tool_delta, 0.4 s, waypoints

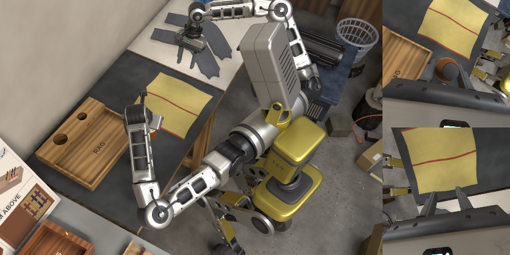R 50 1101 1086, -14 96 -25, -89 -1 45, 45. L -71 1097 790, 13 86 49, 97 0 -25, 47. Base. Camera 2052, 5 82 58, 100 -6 0

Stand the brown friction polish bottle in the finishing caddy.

R500500500 L462358473520497467490 B500500500
